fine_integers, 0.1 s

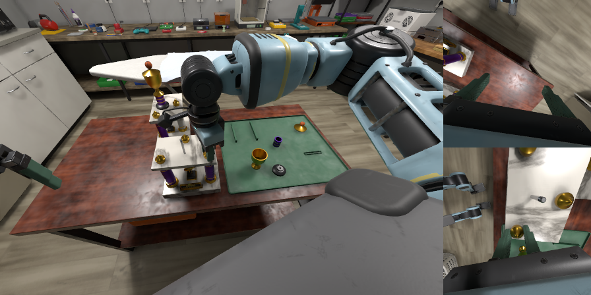R 465 -115 178, 0 0 -100, 100 1 0, 26. L 477 265 246, 0 0 -100, 0 100 0, 110. Base. Head -26 49. Camera 207 -34 512, 59 -28 -76, -44 -90 0
46505,-11517,17847,-22068,-22313,-49,2582,47663,26476,24615,-3,31414,-1,11000,0,0,0,-4515,8591

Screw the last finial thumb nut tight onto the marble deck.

46597,-11558,17847,-21675,-22695,-48,4082,47678,26471,24599,0,31417,0,11000,-5,-10,0,-4507,8590
